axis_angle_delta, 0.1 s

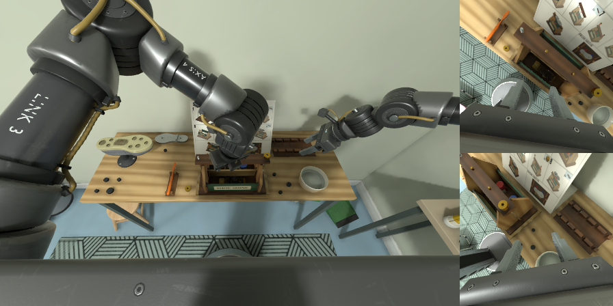R 535 -308 1045, 25 43 -87, 87 -50 0, 62. L 433 9 1074, 25 12 -96, 44 -90 0, 52. Base. Camera 124 -1 1556, 60 -1 -80, -1 -100 0

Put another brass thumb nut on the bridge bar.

right position: 0.0 0.0 0.0
left position: -0.7 2.5 -0.9; rotation: -0.05 0.11 0.99 17.6
base: 0.0 0.0 0.0
